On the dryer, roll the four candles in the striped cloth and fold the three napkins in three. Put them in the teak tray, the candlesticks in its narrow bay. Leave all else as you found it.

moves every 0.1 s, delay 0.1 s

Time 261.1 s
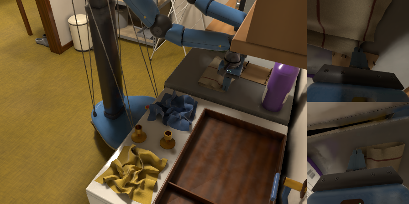C542 R582687479500600500411500546002e507622505 L611688526500600500546500589002e551613576

L500500500497500494500
L500499501497500493500
R499498500 L500498501496500492500
L500498501496500491500
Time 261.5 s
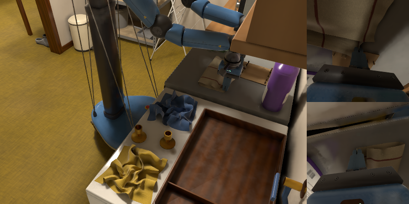C542 R582687479500600500411500546002e507622505 L611688526508600496546500589002e545620580

L500498501496500491500
R499499500 L500497500496500491500
R499498500 L500497500496500491500
L500497501496500492500
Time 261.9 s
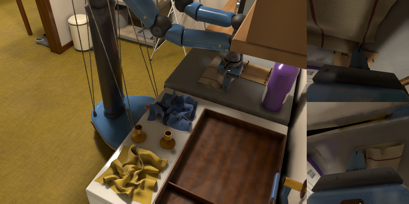C542 R582686479500600500411500546002e506622505 L611686526521597489546500589002e538627585

R499498500 L500497501497500495500
R499497501 L500497501498500497500
R499497501 L500496501499500497500
R499497500 L500495501499499497500
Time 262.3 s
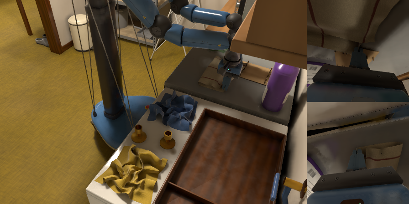C542 R582685479500600500411500546002e506622505 L611685526529594485546500589002e534631588

R498497500 L500495500499499498500
R498496501 L499494501499500498500
R497496501 L499494501499500497500
R497496501 L499494501499500497500
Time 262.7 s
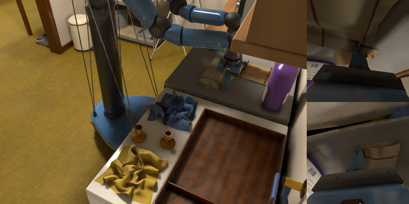C542 R581684479500600500411500546002e505623505 L610683526533593483546500589002e532633589

R497496501 L499494501499500498500
R498496501 L500494501499500498500
R498497501 L500496501
L500497500
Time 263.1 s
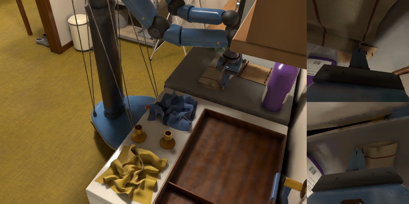C542 R580682480500600500411500546002e504624506 L610681526536592481546500589002e530634591

R499499500
hold
hold
R499499500 L499499501500500499500
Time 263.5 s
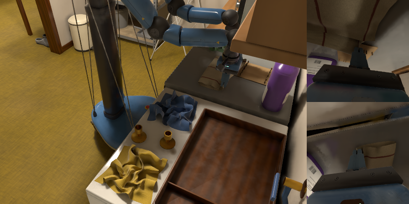C542 R580682480500600500411500546002e504624506 L610680526536591481546500589002e530634591

R499497500 L498497502499500498500
R497496501 L496496503499500497500
R496496502 L495496503498500496500
R496496502 L494496503498499496500
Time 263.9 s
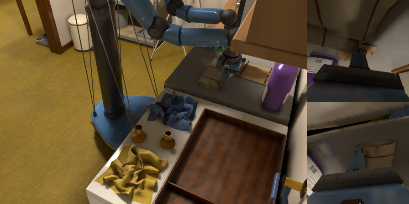C542 R579681480500600500411500546002e504625506 L609679527538590480546500589002e528636592

R496496502 L494496503498499497500
R495496502 L494496503498500496500
R495496502 L494496503498500496500
R495496502 L494496503498500496500
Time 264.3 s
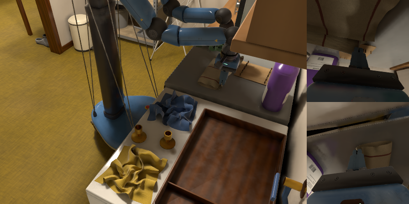C542 R578679481500600500411500546002e502626507 L606678528543587477546500589002e523638596

R495497503 L494497503498500496500
R494498503 L494498503498500496500
R494498503 L494497503498500495500
R494498503 L493498504498500494500
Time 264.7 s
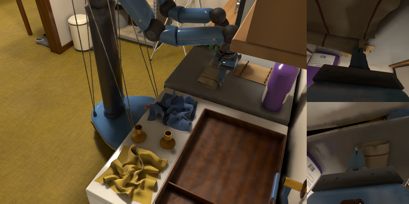C542 R576678482500600500411500546002e500628508 L604676529548584475546500589002e519641599

R494498503 L493498504497500494500
R494499503 L493498504497500495500
R494499503 L493498504497500495500
R494500503 L494500503498500496500
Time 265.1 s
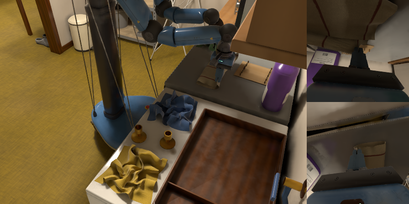C542 R573677483500600500411500546002e498630509 L601675531555578472546500589002e513643604

R494501503 L494501503499500497500
R494503503 L494502503499500497500
R494504503 L494504503
R494504504 L494504503499500498500
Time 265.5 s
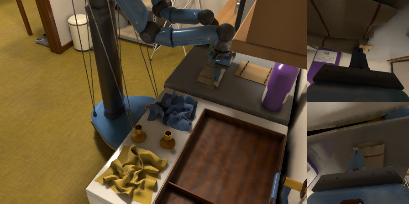C542 R570678485500600500411500546002e495631510 L598676532559574469546500589002e509644608

R493504504 L494503504498500497500
R493503503 L494503504
R494502503 L493503504499500498500
R493502503 L493502503
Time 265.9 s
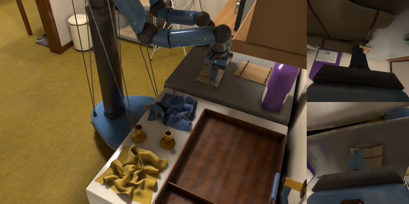C542 R568680486500600500411500546002e492633511 L596678534562572468546500589002e506645611

R493501503 L493501503
R494501503 L494500503
R493501504 L494500504
R493500504 L494501504
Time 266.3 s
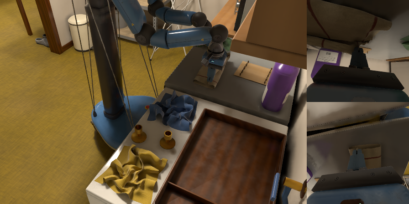C542 R565680487500600500411500546002e490635512 L593678535563571468546500589002e503646614

R493500503 L493501504
R493501503 L493500504
R493501503 L493500503
R493500503 L493501503
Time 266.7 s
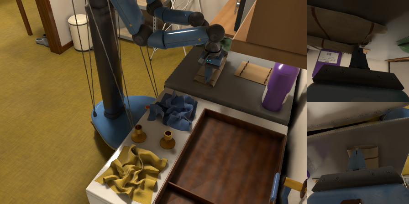C542 R562681489500600500411500546002e487637513 L590678537563571468546500589002e501646616

R493500503 L493501504
R494500504 L494500504
R495500503 L495500503
R496500502 L496500502
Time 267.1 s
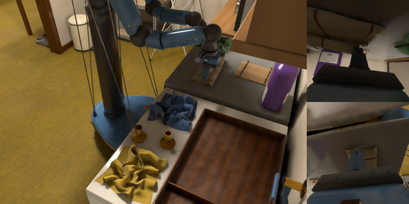C542 R559681491500600500411500546002e484638514 L587679538563571468546500589002e499646618

R497500501 L497500501
hold
hold
hold
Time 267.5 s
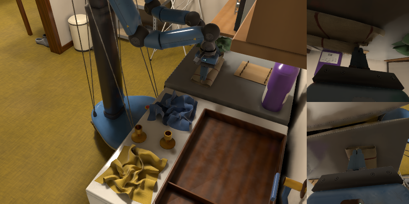C542 R558681491500600500411500546002e483639515 L586679539563571468546500589002e498646619

hold
L500499501
R498499501 L499499501
R497499501 L497500502
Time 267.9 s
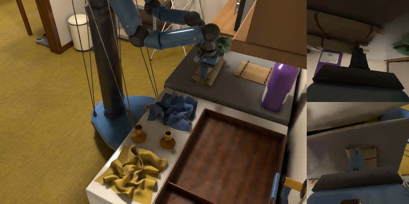C542 R558681491500600500411500546002e483639515 L586679539563571468546500589002e498646619

R497500502 L496500502
R497500502 L497499502
R496499502 L497499502
R496499502 L496499502
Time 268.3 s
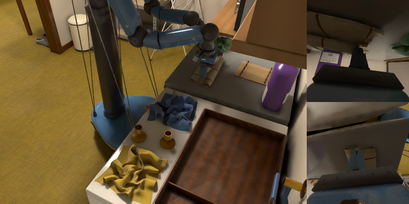C542 R557681492500600500411500546002e482639515 L584679539563571468546500589002e498646620

R496499502 L496499502
R496500502 L497500502
R496500501 L497500502
R496499501 L496499502
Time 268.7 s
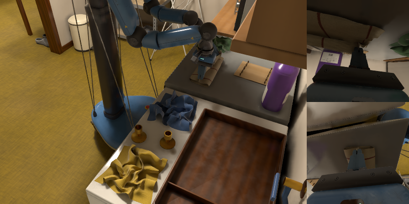C542 R555681493500600500411500546002e480640516 L583679540563571468546500589002e497646621

R496499502 L496499502
R497500502 L497499502
R497500502 L497499502
R497499502 L496500502
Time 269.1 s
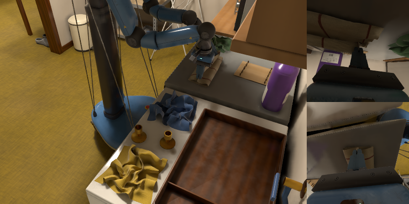C542 R553681494500600500411500546002e479640516 L581678541563571468546500589002e496646623

R496499501 L496500502
R496500501 L497500502
R496500502 L497499502
R496499502 L497499502
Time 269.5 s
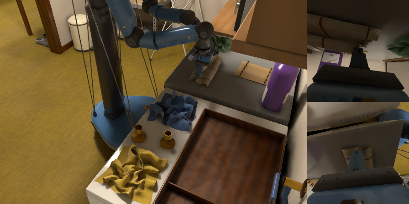C542 R552681494500600500411500546002e477641517 L580678542563571468546500589002e495646624

R496499502 L497499502
R497499502 L496500502
R497500501 L496500502
R496500501 L497499502
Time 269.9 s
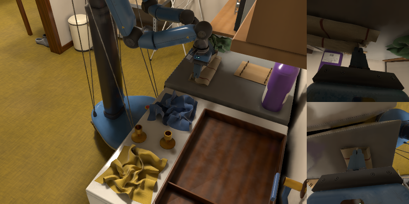C542 R550680495500600500411500546002e476641517 L578678543563571468546500589002e494646625

R497500501 L498499502
R498500501 L498500501
R498499501
L499500501
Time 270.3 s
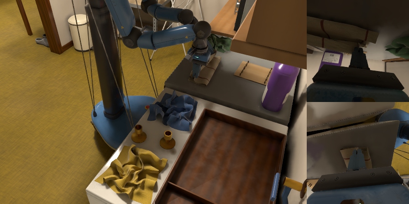C542 R549680496500600500411500546002e475642517 L577678543563571467546500589002e493646626

hold
hold
hold
hold
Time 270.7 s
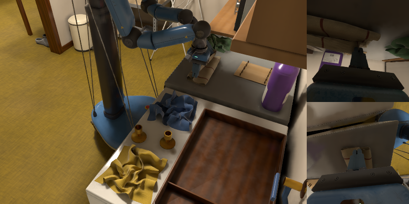C542 R549680496500600500411500546002e475642518 L577678543563571468546500589002e493646626

R502498499 L502498499
R504495498 L504497498501499502500
R506493496 L506496498502499504500
R509492495 L507496497503500505500
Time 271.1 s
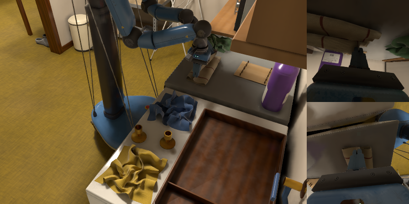C542 R550679496500600500411500546002e476641517 L578677543562572468546500589002e494646625

R510492495 L508496496503500505500
R511493495 L509496496503500506500
R512494494 L509497496503500506500
R512495494 L510498495503500506500
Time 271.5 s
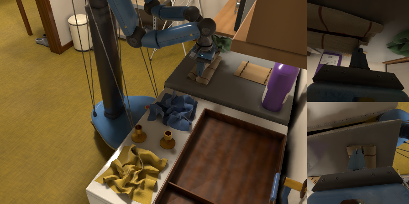C542 R554676493500600500411500546002e481640515 L581676541556578471546500589002e499646619

R512496493 L510499494503500506500
R513497493 L511498494503500506500
R513498493 L511499495503500506500
R513499493 L511500495504500506500
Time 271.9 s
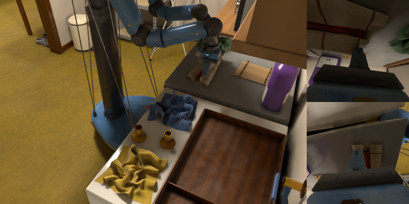C542 R560674490500600500411500546002e486637513 L586675539549584475546500589002e506645611

R513501494 L510501495504500507500
R512504494 L511503495503500507500
R512506494 L511505494503500507500
R512507494 L510506494503500506500
